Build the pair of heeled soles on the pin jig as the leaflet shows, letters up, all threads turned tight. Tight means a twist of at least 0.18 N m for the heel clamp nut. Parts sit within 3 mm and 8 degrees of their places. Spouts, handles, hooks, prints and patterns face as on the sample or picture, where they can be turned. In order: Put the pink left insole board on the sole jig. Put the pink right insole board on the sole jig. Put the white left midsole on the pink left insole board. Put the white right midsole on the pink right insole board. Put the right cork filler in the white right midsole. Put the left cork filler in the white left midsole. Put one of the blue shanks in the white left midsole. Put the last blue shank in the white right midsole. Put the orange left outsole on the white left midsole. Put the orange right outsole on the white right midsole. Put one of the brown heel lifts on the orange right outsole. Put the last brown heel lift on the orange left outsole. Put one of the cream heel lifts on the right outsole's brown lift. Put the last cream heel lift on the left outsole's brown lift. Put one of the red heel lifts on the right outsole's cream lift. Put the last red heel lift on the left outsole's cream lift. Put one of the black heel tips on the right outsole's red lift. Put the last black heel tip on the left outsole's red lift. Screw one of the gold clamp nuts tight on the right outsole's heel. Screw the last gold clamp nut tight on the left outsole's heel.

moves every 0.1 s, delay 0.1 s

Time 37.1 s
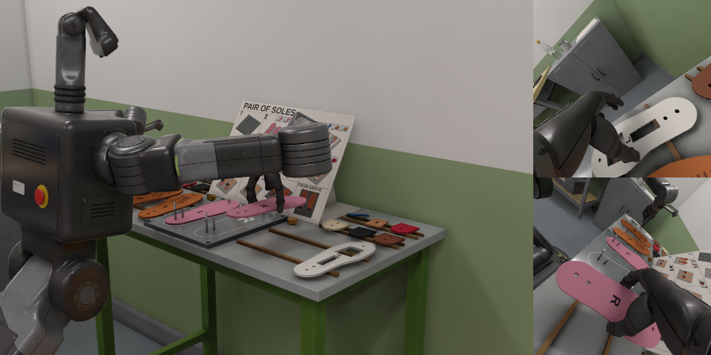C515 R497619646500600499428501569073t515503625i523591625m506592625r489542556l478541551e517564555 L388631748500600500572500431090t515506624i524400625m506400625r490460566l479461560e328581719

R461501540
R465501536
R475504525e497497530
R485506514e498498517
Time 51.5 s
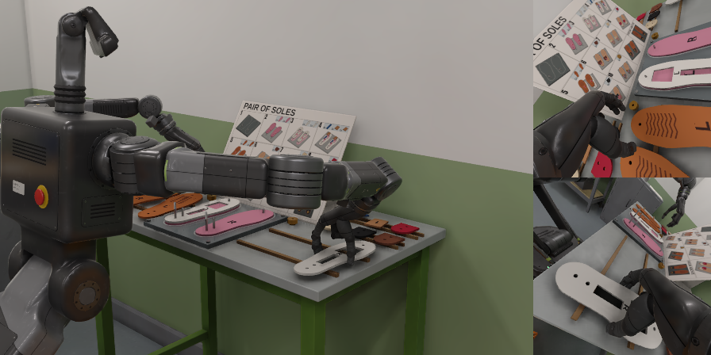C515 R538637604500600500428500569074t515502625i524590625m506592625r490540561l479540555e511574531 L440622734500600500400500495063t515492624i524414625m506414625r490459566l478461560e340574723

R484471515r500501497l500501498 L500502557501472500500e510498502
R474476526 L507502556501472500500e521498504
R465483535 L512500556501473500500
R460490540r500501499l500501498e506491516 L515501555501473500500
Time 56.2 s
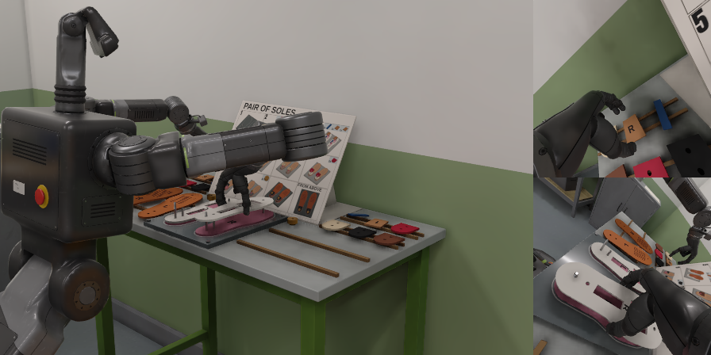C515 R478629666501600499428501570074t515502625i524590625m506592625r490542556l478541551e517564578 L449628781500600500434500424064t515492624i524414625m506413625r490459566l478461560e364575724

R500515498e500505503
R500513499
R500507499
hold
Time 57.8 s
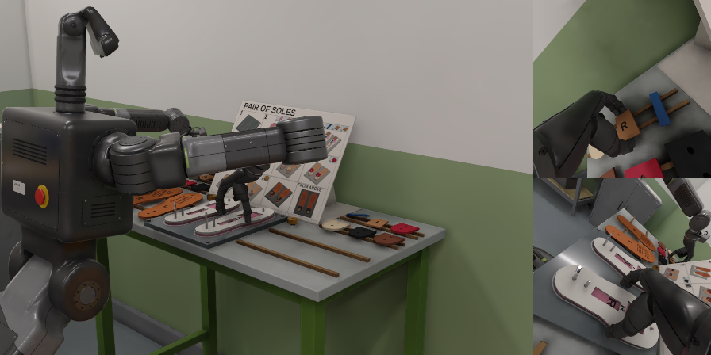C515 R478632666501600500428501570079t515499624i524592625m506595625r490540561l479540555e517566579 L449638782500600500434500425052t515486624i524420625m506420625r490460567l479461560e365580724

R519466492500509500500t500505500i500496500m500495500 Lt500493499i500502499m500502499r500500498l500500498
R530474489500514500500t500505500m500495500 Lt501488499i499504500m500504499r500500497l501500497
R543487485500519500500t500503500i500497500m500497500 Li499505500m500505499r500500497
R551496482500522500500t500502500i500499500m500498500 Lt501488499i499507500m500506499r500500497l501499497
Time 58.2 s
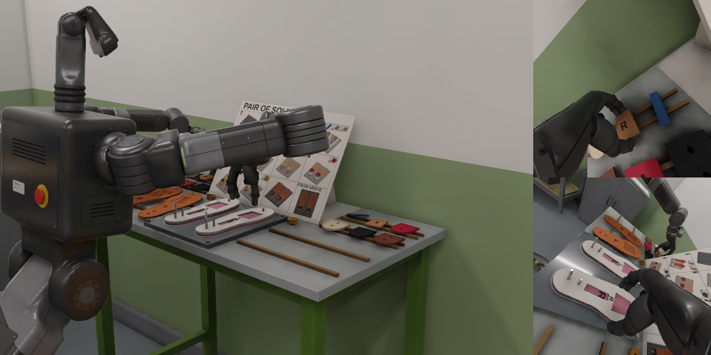C515 R487620663501600500439501579066t515506624i524586625m506588625r490540566l479539559e517560572 L449638782500600500434500425050t515485624i524420625m506420625r490460564l479461558e365580724

R554501481500524500500t500503500i500498500m500498500e500499466 Lm500507499r500500497
R553501481501524500500t499500500i500501500m500499500e498497470 L500498498i500507499r500500497l501499498
R554501482501524499500 L499492498r500500497l500500498
R554501484500524499500t500499500 L498485496
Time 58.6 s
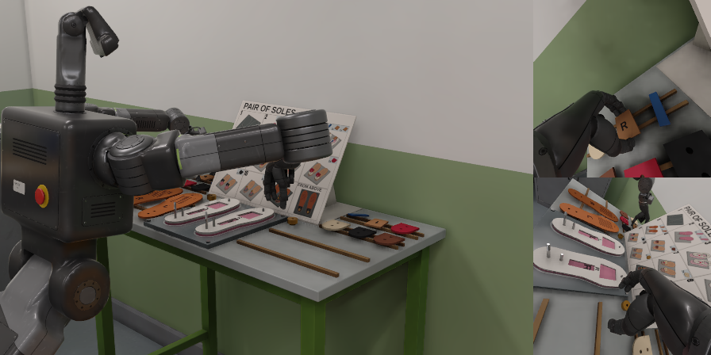C515 R509621656500600500468500595062t515508624i524585625m506586625r490540566l479539559e517559559 L449638782500600500434500425050t515485625i524421625m506421625r490460561l479460555e366580724

R555502487500525500500 L496477489r500499497l500500498
R556501492500525500500 L493472479e482483503
R556501497500526500500e501497504 L488476464
R555501503500526499500e502494515 L484486452r500499498l500499498
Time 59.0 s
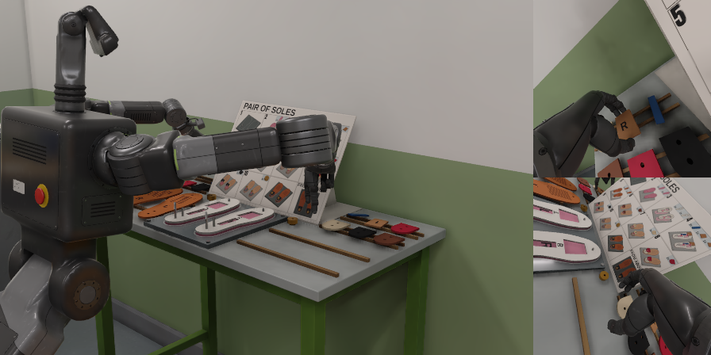C515 R531622651500600500502500600063t515507624i524586625m506586625r490540566l479539559e516561552 L447629777500600500434500425050t515485625i524421625m507421625r490459558l479460553e361575724

R554500510500525499500e502494524 L483493445500501500500
R554501516500525499500e502496533 L485495443
R553501520500525499500 L491496442r499499499l500499499
R550502521500523499500 L499495442
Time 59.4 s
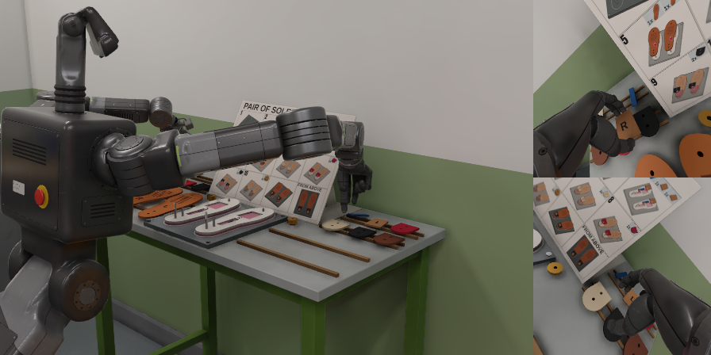C515 R554623656500600500537500593064t515507624i524586625m506586625r490540566l479539559e517559560 L441626755501600501433501426050t515485625i524421625m507421625r490458556l478459551e347572724

R542505519500520499500 L508496442499501501500
R534509515500516499500 L515495443
R520511510500510499500 L521495445e528494502
R509512505500505499500 L525495447499501500500e536492501
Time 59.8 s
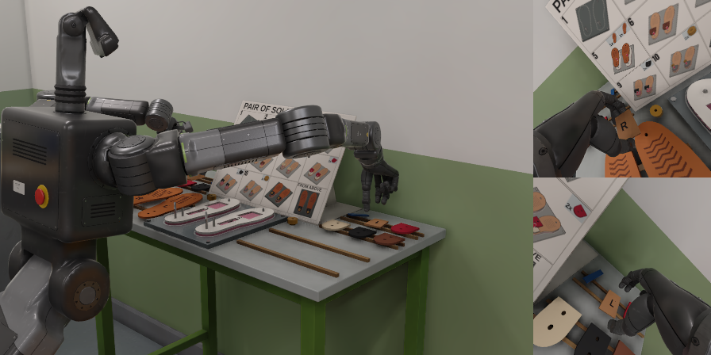C515 R570625662500600500560500580064t515507624i524586625m506586625r490540566l479539559e517561575 L445624733500600501433501426050t515485625i524421625m507421625r490458556l478458550e348571724

R502508502 L529495450
L532496452500501500500
L534495453500501500500
L535495452e553497491
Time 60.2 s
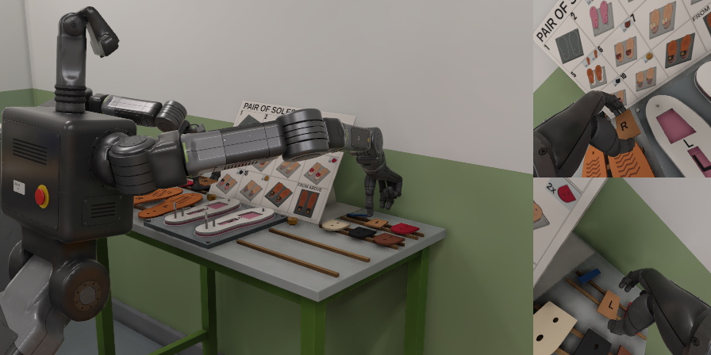C515 R572629663500600500562500579064t515507624i524586625m506586625r490540566l479539559e517563578 L457623713500600501432500427050t515485625i524421625m507421625r490458556l478458550e363569724

L534495452e553495487
L534495453500501500500e552495484
L534495454e550496481
L534496454e549498478
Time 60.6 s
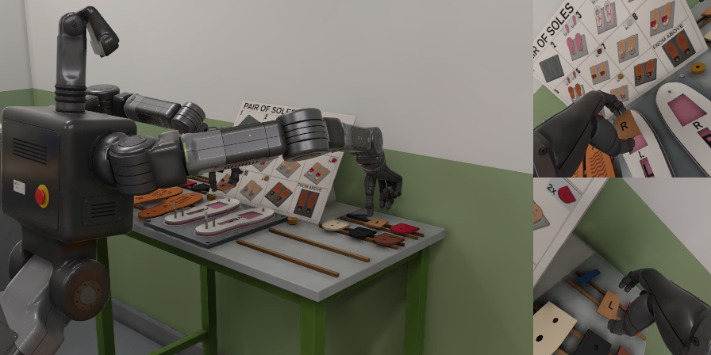C515 R572629663500600500562500579064t515507624i524586625m506586625r490540566l479539559e517563578 L471621694500600500431500427050t515485625i524421625m507421625r490458556l478458550e384567719

L532498455e547500475
L529503458500501499500e541503475
L522515469
L514524480
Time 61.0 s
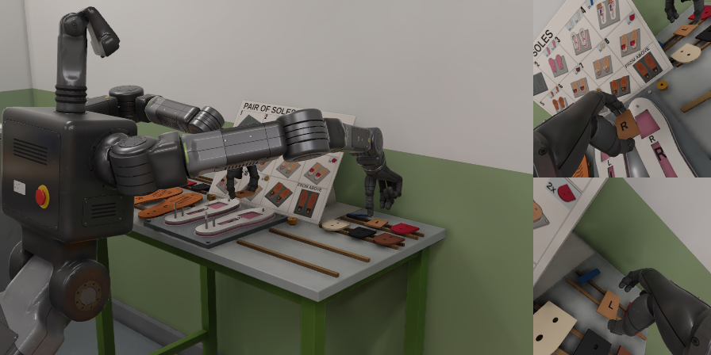C515 R572628663500600500562500579064t515507624i524586625m506586625r490540566l479539559e517563578 L485623675500600501431500428050t515485625i524421625m507421625r490458556l478458550e405568707

L505526491
R498498500 L501519497500500500500
L499509500
hold
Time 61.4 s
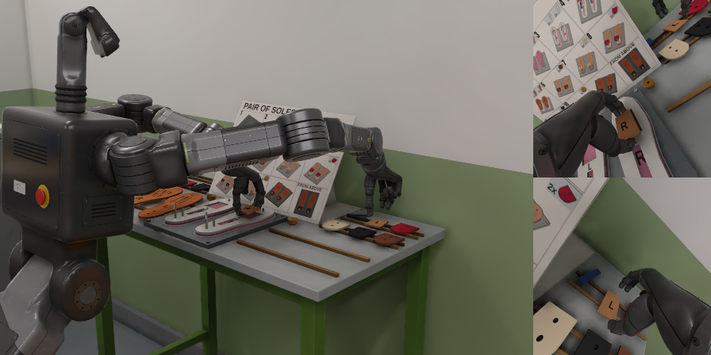C515 R572629663500600500562500579064t515507624i524586625m506586625r490540566l479539559e517563579 L487631673500600500431500428050t515485625i524421625m507421625r490458556l478458550e408572706

hold
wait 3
R498498501 L498499501
R497498501
L498499501
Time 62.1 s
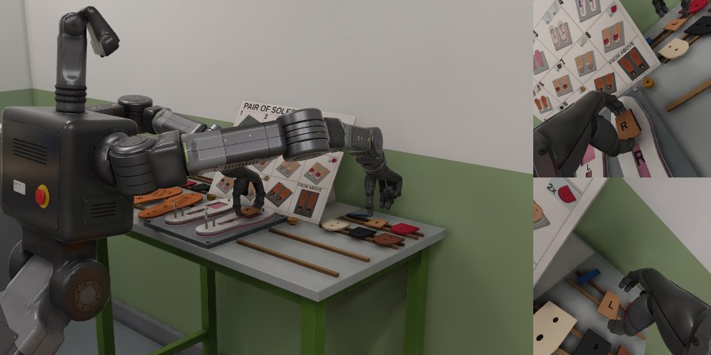C515 R572628663500600500562500579064t515507624i524586625m506586625r490540566l479539559e517563579 L487632673500600501431500428050t515485625i524421625m507421625r490458556l478458550e408573706

hold
hold
R499498500
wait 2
L499500500500499500500
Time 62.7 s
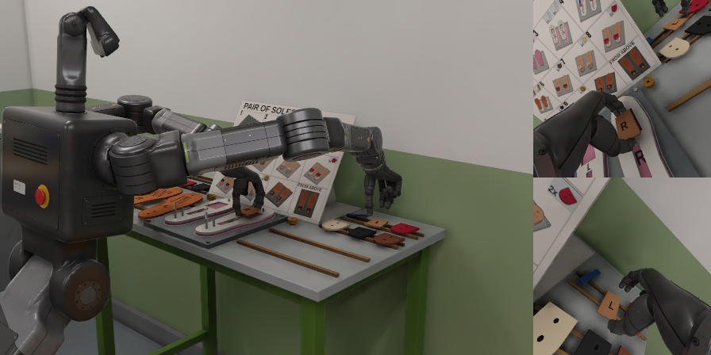C515 R571628663500600500562500579064t515507624i524586625m506586625r490540566l479539559e517563579 L487632673500600500431500428050t515485625i524421625m507421625r490458556l478458550e408573706

L499502500
L498503500
L498503500
Lt501491499i500504500m500504499
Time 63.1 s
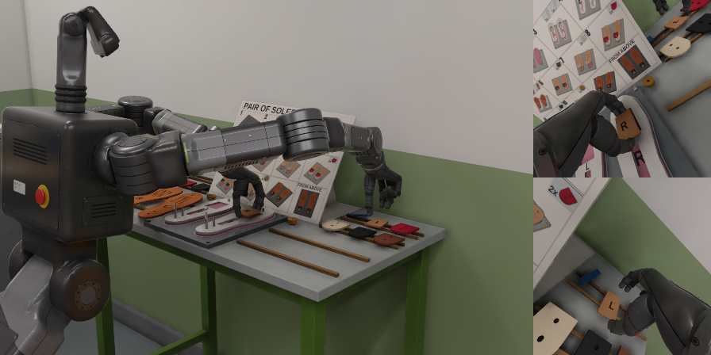C515 R571628663500600500562500579064t515507624i524586625m506586625r490540566l479539559e517563579 L487633673500600501431500427050t515485625i524421625m507421625r490458556l478458550e408574705

Lt500497500i500501500m500501500
Lt500501500i500499500m500499500
Lt500501500i500499500m500499500
Lt500502500i500498500m500498500
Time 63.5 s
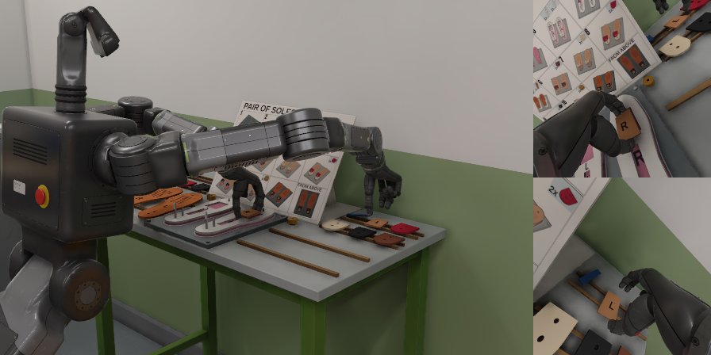C515 R571628663500600500562500579064t515507624i524586625m506586625r490540566l479539559e517563579 L487633673500600501431500427053t515487625i524419625m507419625r490458556l478458550e408574706

Lt500502500i500498500m500498500
L499499500t500503500i500497500m500497500
Li500498500m500498500r500501502l500501502
Lt500497500i500503500m500503500r500502511l501503509
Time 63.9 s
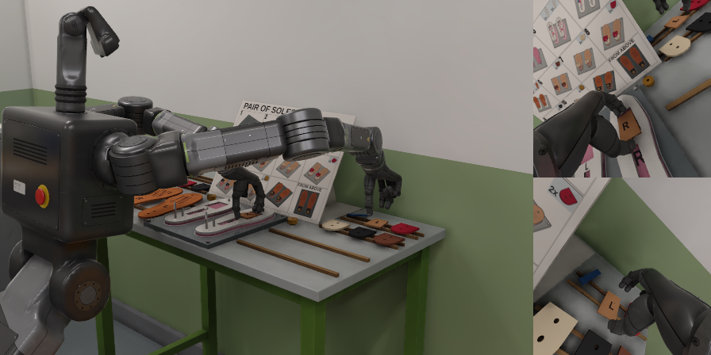C515 R571628663500600500562500579064t515507624i524586625m506586625r490540566l479539559e517563579 L487633673500600501431500427057t515489625i524417626m507417625r490458556l478458551e408574706

L500499501i500502500m500502500r500502510
L501499502t500492499i499504499m500504499r500500505l501501505
L501499503t501488499i499506500m499506499r500499497l501499498
L501499503t501488499i499506500r500500497
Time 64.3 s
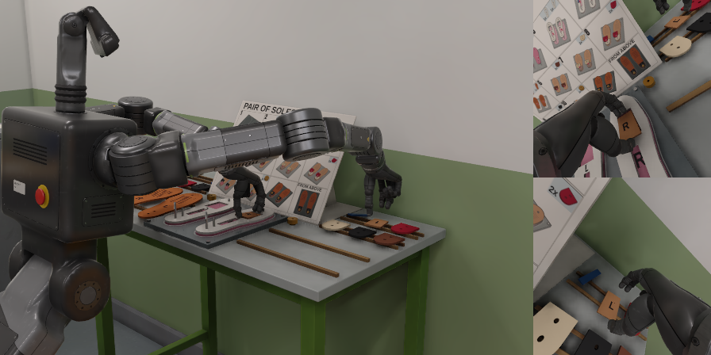C515 R571628663500600500562500579064t515507624i524586625m506586625r490540566l479539559e517563579 L487633674500600501431500427049t515484624i524420625m507420625r490459565l479461559e408574705

Lt500490499i500506500m500506500r500500497
Lt499507501i501498500m500498501r500500502l500501503
L499499500r500499503
L499498500
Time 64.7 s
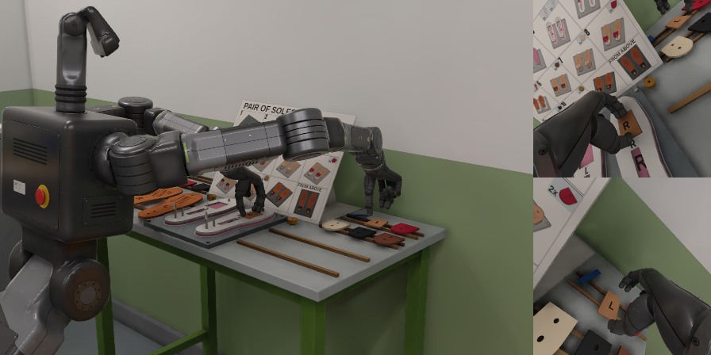C515 R571628663500600500562500579064t515507624i524586625m506586625r490540566l479539559e517563579 L488633675500600500431500427038t515478624i524424625m506424625r490459563l479461557e408574705

L499494500t500506500r500500502
L499490500e500492500
L498486500t500501500r500501501
L498487500
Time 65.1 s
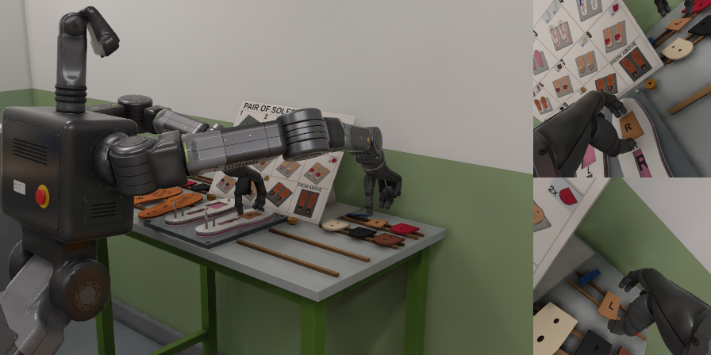C515 R571628663500600500562500579064t515507624i524586625m506586625r490540566l479539559e517563579 L488630675500600500431500427049t515486625i524422625m506422625r490459565l479461559e408572705

L498491500t500499500
L499496500
hold
hold
hold
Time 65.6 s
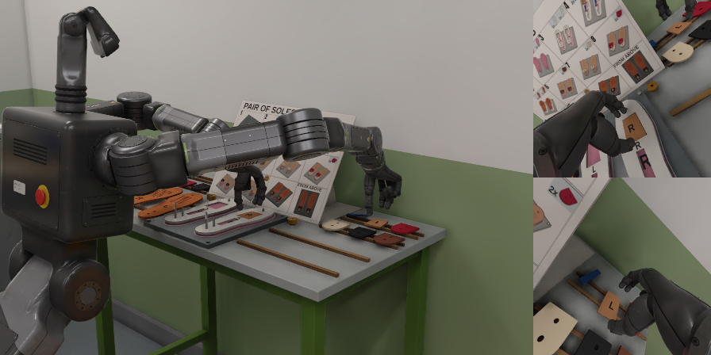C515 R571628663500600500562500579064t515507624i524586625m506586625r490540566l479539559e517563579 L488628675500600500431500427048t515485625i524422625m506422625r490460566l479461559e408571706

R499507500t500502500i500499500m500499500 L499492500t500505500i500494500m500495500
R499515501501500500500t500506500i500496500m500497500r500500499l500500499 L498486501t500511500i500489500m500489500
R499520501t500501500i500499500m500499500r501500500l500499500e500510505 L494479506t500512500i500489500m500489500
R499518501t500505500i500497500m500497500r500500499e500509506 L488478514500501500500t500508500
R499513500t500499500i500500501m500499500r500500501l500500501e500507505 L478484526500502500500
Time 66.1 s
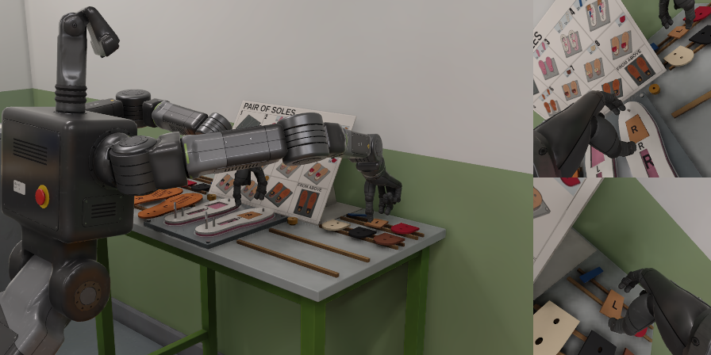C515 R572634664500600501562500579058t515511624i524584625m506585625r490540566l479539559e517565579 L487624675500600501431500427066t515494625i524412625m506413626r490460566l479461559e407569706

R499508500t500502500i500497500m500498500 L471492536500502500500m500499500
Rt500504500i500495500m500495500 L465499542500502500500e454500526
R497499500 L465501543499503500500e452501523
Rt500504500i500495500m500495500 L463502544500503500500e448502521
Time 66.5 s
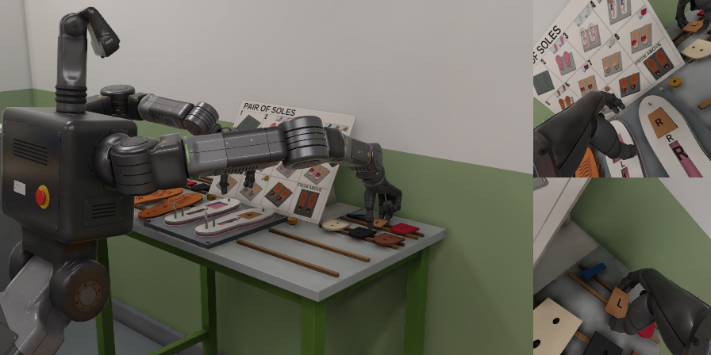C515 R572638664500600501562500579054t515512624i524581625m506582625r490540566l479539560e517567581 L477620688500600501429500429072t515497625i524410625m506410626r490460566l479461559e393567715

Rt500501500i500499500m500500501 L463502544500503500500e449504517
Rt500506500i500498500m500498500r500500498l500500499 L464501544500503500500e447503514
Rt500511499i499496500m500496499r500500497l501500497 L464501544
R499498500t501512498i499495499 L464501544500502500500
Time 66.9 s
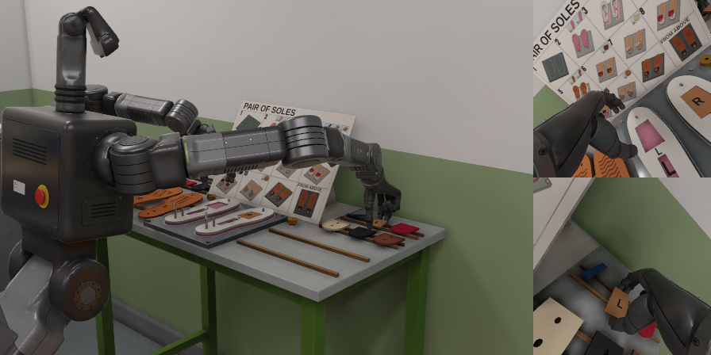C515 R571638664500600501562499579052t515513625i524580626m506580626r490540566l478539560e517567580 L463621706500600500426500432072t515497625i524410625m506410626r490460566l479461559e372568722

Rt501513498i499493499m500494498r500500497l501501497 L465502545500503500500
Rm500493499r500500497l501500497 L468501547500503500500
R499498500 L472501548500503500500e464501498
R499493499r500500497l500500498 L479501551500503500500
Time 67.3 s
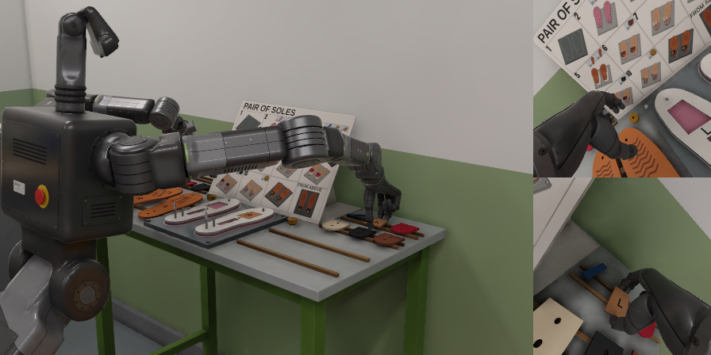C515 R571638664500600501562499579049t515515624i523579625m506580625r490540562l479540556e517567580 L450622724500600500424500435072t515497625i524410625m506410626r490460566l479461559e353570724

R497486498 L487501553500503500500
R489477495r500501497l500500498 L500502553500503500500
R480472491e502484478 L513501551500504500500
R466477485500501500500r500501498l500501498e501481468 L526501546
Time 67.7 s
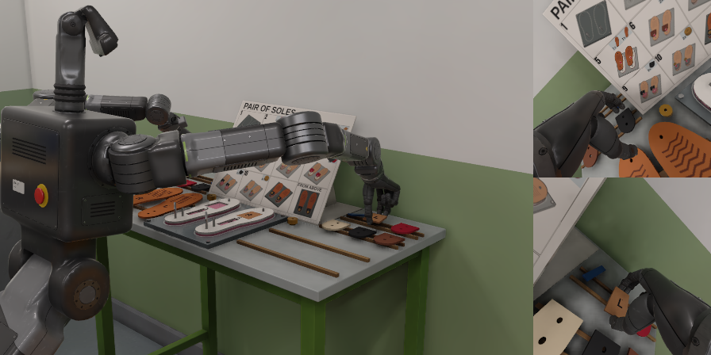C515 R569632663500600501562499579049t515515624i523579625m506579625r490540559l479540553e517562576 L445623748500600499421499439072t515497625i524410625m506410626r490460566l479461559e349571724

R455486480e501489461 L534501541501503500500
R448491479500501501500r500501498 L536503535501503499500
R446494480500502501500 L530510529
R443495488r499501499l500501499 L520512520501501499500
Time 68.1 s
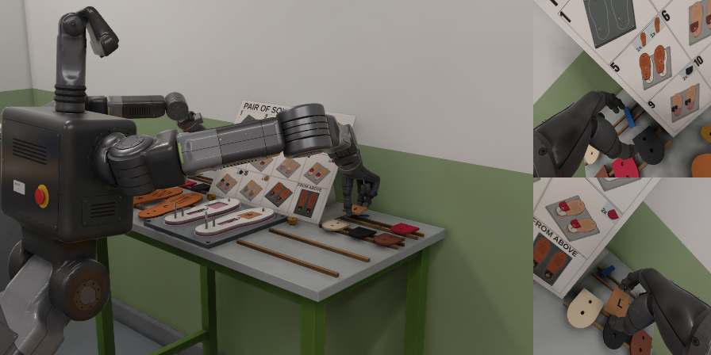C515 R554627657501600501563499578049t515515624i523579625m506579625r490541557l478541552e517558564 L456624763500600499418499442072t515497625i524410625m506410626r490460566l479461559e362573724

R441495496499501500500 L510512510
R441495505499501500500 L503507502
R443494512e498489518
R445495519500502501500e498488528 L500500499e501497499
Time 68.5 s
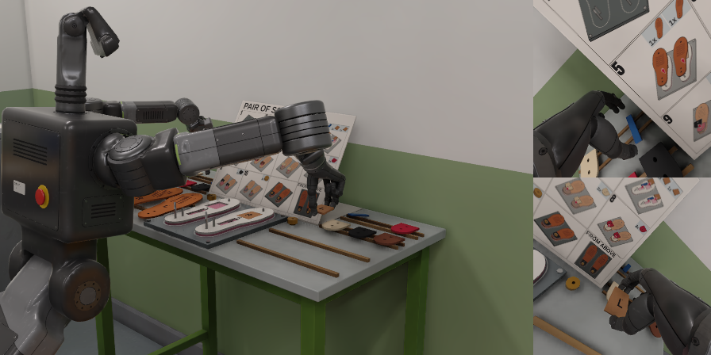C515 R529624655501600501564499577049t515515624i523579625m506579625r490542556l478542551e516554560 L462629769500600500418500443072t515497625i524410625m506410626r490460566l479461559e370576723

R447496524e497488535
R449496528e495490542
R450496530499501500500r500501499e492490547 L499499499
R452495531e489493550
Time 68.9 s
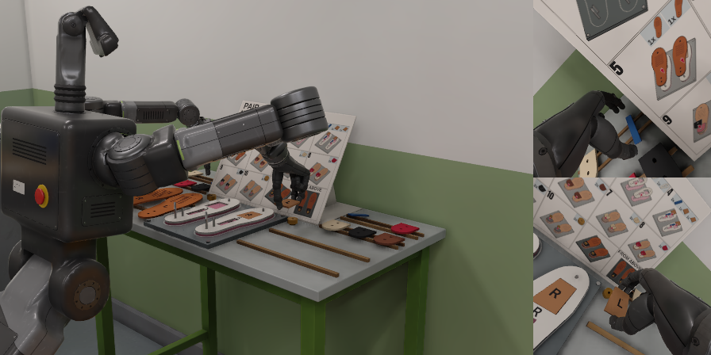C515 R508623665500600501566499575049t515515624i523579625m506579625r490542556l478542551e514549576 L462629768501600500418500443072t515497625i524410625m506410626r490460566l479461559e370575723

R452495531500501501500e486494549
R452494531501502501500e483493548
R452495531e479496550
R452494532e476497549
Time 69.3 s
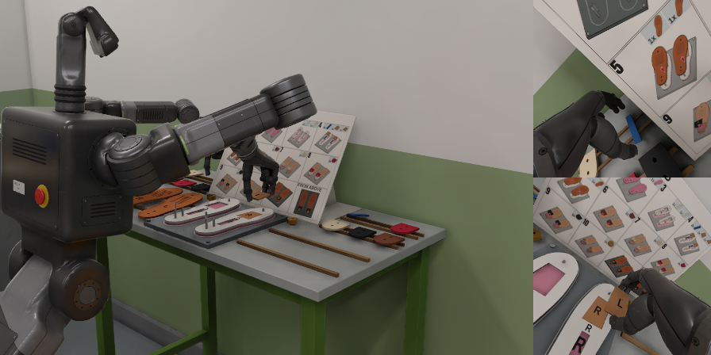C515 R492622676500600500567500574049t515515624i523579625m506579625r490543556l478542551e510547591 L462629769500600500418500443072t515497625i524410625m506410626r490460566l479461559e370576723

R453497531500501500500e473497547
R454498530
R458503527500501500500
R469514520
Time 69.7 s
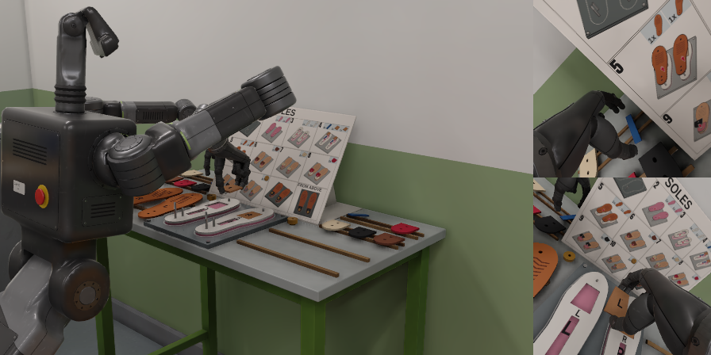C515 R470621691500600500568500573049t515515624i523579625m506579625r490543556l478542551e497547613 L462629769501600500418500443072t515497625i524410625m506410626r490460566l479461559e370576723

R480524512501501500500
R491525505
R497519501e496509508
R500509499500500500500e498505504
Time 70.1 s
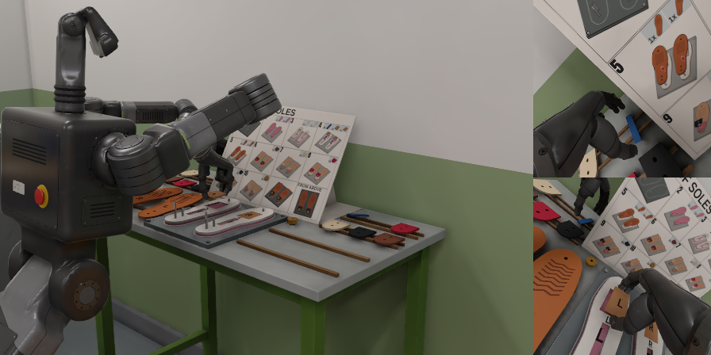C515 R463629696500600500569500572049t515515624i523579625m506579625r490543556l478542551e493552620 L462629769501600500418500443072t515497625i524410625m506410626r490460566l479461559e370576723

Re499500501
hold
hold
hold
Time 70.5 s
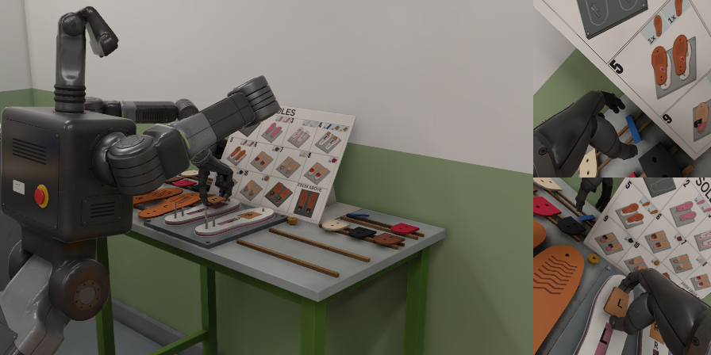C515 R463631696500600500569500572049t515515624i523579625m506579625r490543556l478542551e492552621 L462629769501600500418500443072t515497625i524410625m506410626r490460566l479461559e370575723

hold
R501499498
R502499497 L501498497
hold
R501499498 L501498497
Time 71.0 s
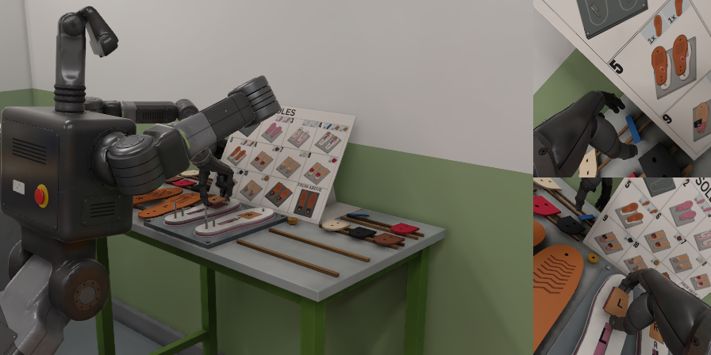C515 R463631696500600500569500572049t515515624i523579625m506579625r490543556l478542551e493552620 L462629768501600500418500443072t515497625i524410625m506410626r490460566l479461559e370575723

hold
hold
R500500498
R499501498
R499503498
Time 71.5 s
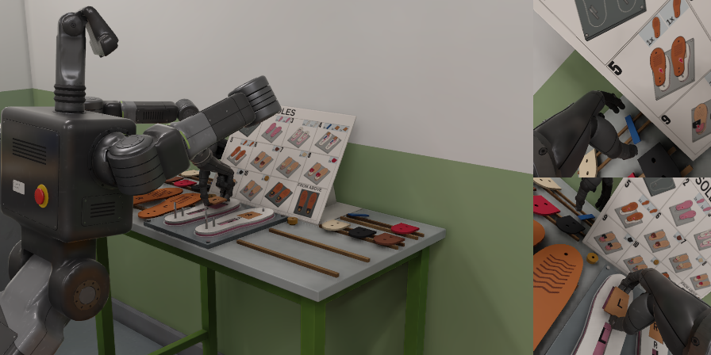C515 R464632696500600500569500572049t515515624i523579625m506579625r490543556l478542551e493552620 L462629768501600500418500443072t515497625i524410625m506410626r490460566l479461559e370575723

R499504498
hold
R500501499t500509500i500495500m499495499
Rt500503500i500498500m500498500
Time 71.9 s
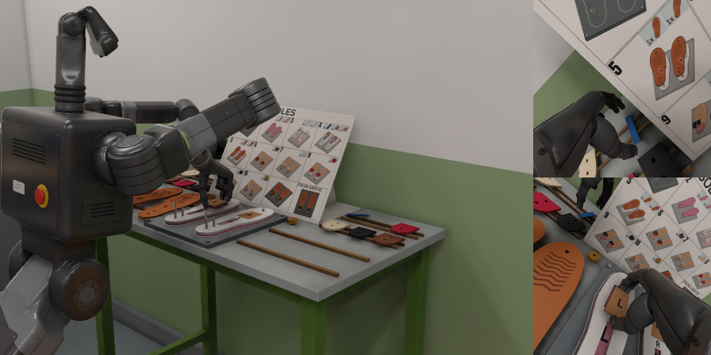C515 R463633695500600500569500572049t515515624i523579625m506579625r490543556l478542551e493553621 L462629768501600500418500443072t515497625i524410625m506410626r490460566l479461559e370575723

Rt500499500i500501500m500501500
R500499498i500502500m500502500
Rt500499500i500502500m500502500
Rt500498500i500503500m500503500
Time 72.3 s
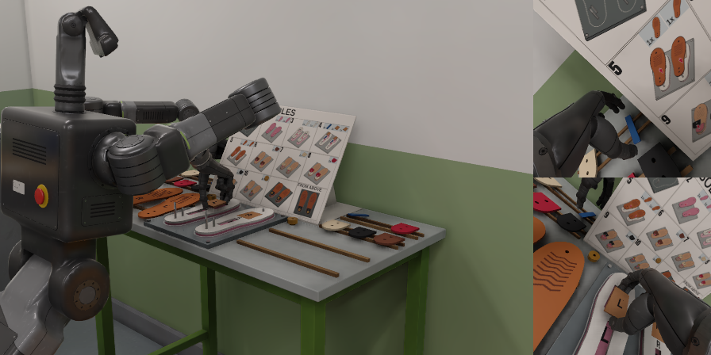C515 R463633695500600500569500572053t515513624i524581625m506581626r490543556l478542551e493554621 L462629768501600500418500443072t515497625i524410625m506410626r490460566l479461559e370575723

Rt500497500
Rr500500501l500500501
Rt500504500i500497500m500496500r500498511l501497509
R502499500t500504500i500498500m500498500r500498510
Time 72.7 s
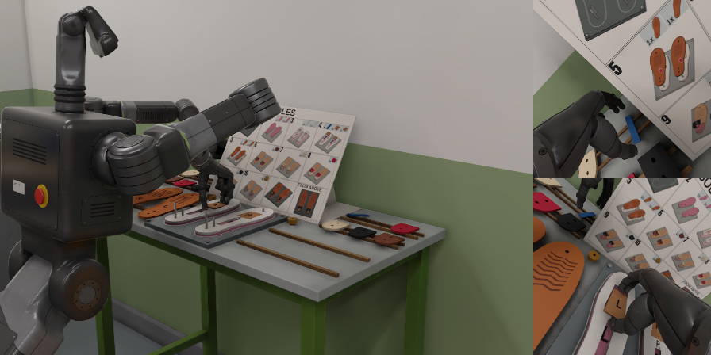C515 R463633695500600500569500572056t515511624i524582625m506583626r490542558l478541553e493553621 L462629768501600500418500443072t515497625i524410625m506410626r490460566l479461559e370575723

R503499501t500508499i500496499m500496499r500499506l501499505
R503499502t501512499i500494500m500495499r500501497l500501498
R502499502t501512499i500494500m500494499r500500497l501500497
R501499501t500497500i500500501m500499500r500500502l500500502
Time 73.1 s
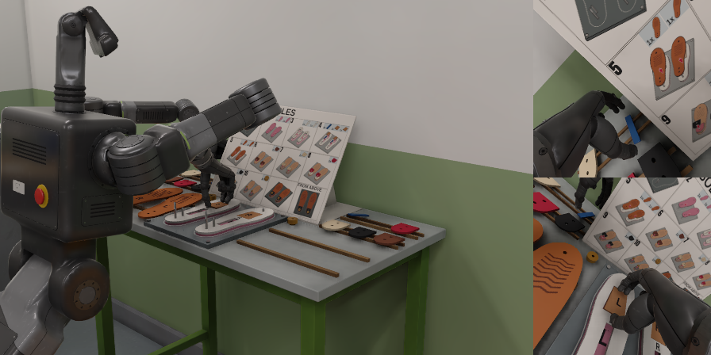C515 R464633696500600500569500572041t515520624i523577625m506578625r490541563l479540557e493554621 L462629768501600500418500443072t515497625i524410625m506410626r490460566l479461559e370575723

Rt499492501i500503500r500499503l500499503
Rt499489501r500499503l500500502
R501498499t499493501l500500501
R501494499t500495500r500500501
